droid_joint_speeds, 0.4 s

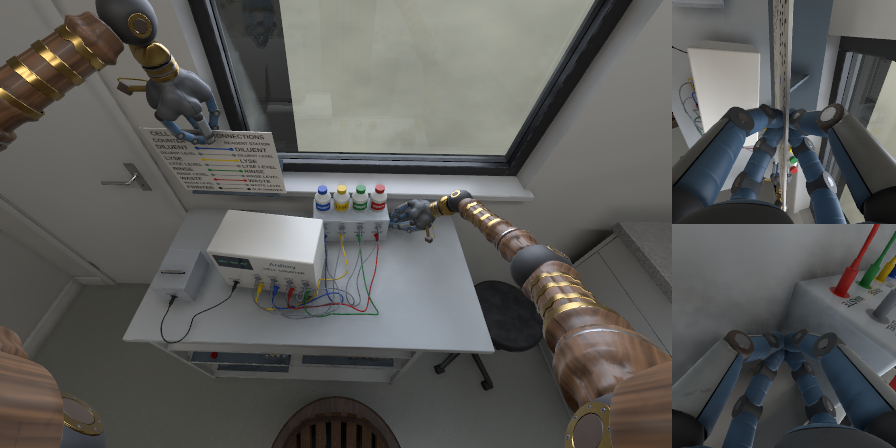R joints 38 57 -85 40 115 -58 -74, 848 -246 879, 23 69 -69, 49 54 69, 6, tips 0 -12 180, 11 1 179, 0 14 181, -12 0 180. L joints 57 89 -71 103 83 -96 -93, 741 342 1361, 27 -1 -96, 70 69 19, 2, tips 0 12 178, 10 0 178, 1 -10 178, -10 1 178. Torso joints 516. Base. Head 0 50. Camera 116 0 1756, 64 0 -77, 0 -100 0

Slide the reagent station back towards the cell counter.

[0.00, 0.00, 0.00, 0.00, 0.00, 0.00, 0.00, 1.00, 0.000, 0.000, 0.000, 0.000, 0.000, 0.000, 0.000, 0.000, 0.000, 0.000, 0.000, 0.000, 0.00, 0.00, 0.00, 0.00, 0.00, 0.00, 0.00, 1.00, 0.000, 0.000, 0.000, 0.000, 0.000, 0.000, 0.000, 0.000, 0.000, 0.000, 0.000, 0.000, 0.000, 0.000, 0.000, 0.000, 0.00, 0.00]
